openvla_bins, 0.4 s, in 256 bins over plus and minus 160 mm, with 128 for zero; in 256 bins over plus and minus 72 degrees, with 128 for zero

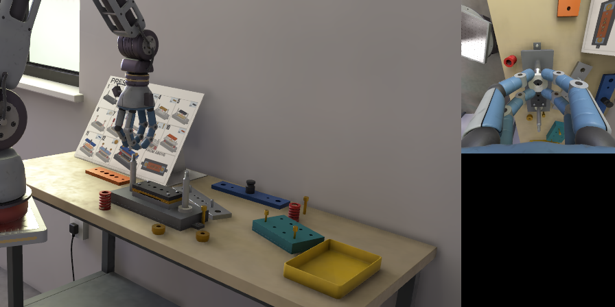R -245 -28 1422, -7 97 25, 62 -15 77, 10, tips 19 -13 147, 18 13 146, -18 13 146, -18 -13 146. Camera 1308, 8 -97 -25

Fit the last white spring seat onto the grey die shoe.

125 132 130 128 128 128 0 128 128 128 128 128 128 128 129 128 128 128 128
